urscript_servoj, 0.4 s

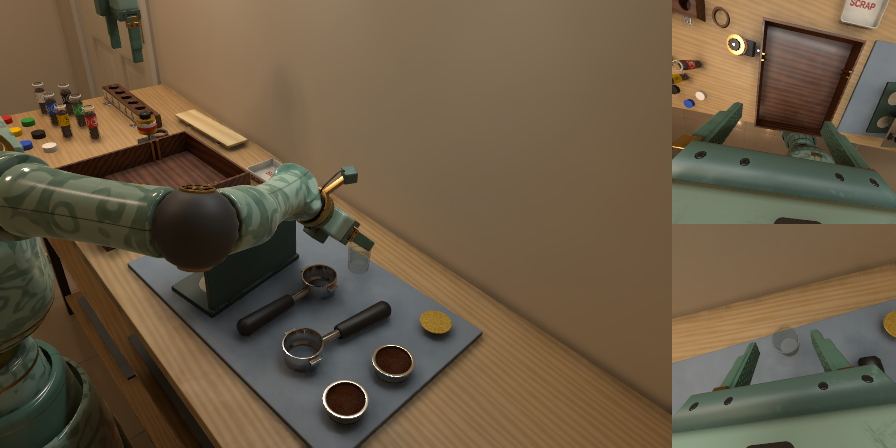R joints 111 63 -121 103 -145 45 54, 621 -367 109, 71 0 -70, 0 -100 0, 73. L joints 142 44 -111 98 161 -119 91, 466 235 337, -1 1 -100, 0 -100 -1, 110. Torso joints 283. Base. Camera 45 -960 694, 55 61 -56, 76 -65 4
servoj([1.9448, 1.1018, -2.1164, 1.7917, -2.5325, 0.7926, 0.9447]) # right
rq_move(87) # right
servoj([2.4851, 0.7634, -1.9312, 1.7167, 2.8163, -2.0814, 1.5908]) # left
rq_move(0) # left
set_torso([0.283])
set_base([0.000, 0.000, 0.0000])

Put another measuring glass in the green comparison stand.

servoj([1.8379, 1.0565, -2.0884, 1.7159, -2.5943, 0.7324, 1.0199]) # right
set_base([0.000, 0.000, -0.0001])
